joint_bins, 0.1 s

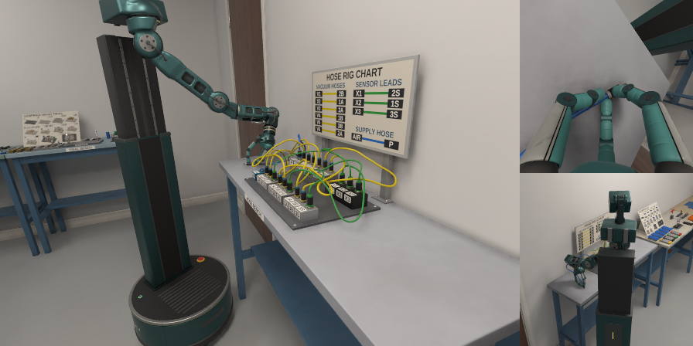R joints -58 41 39 -29 -100 -113, 306 314 897, -42 -36 -83, -88 39 28, 12, tips 0 -11 151, 17 10 153, -10 6 152. Torso joints 789. Base. Camera 1156 -603 1230, -63 71 -30, 76 65 -6

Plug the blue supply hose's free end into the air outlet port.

128 128 128 128 128 128 0 128 128 128 128 128 128 128 128 128 128 128 128 128
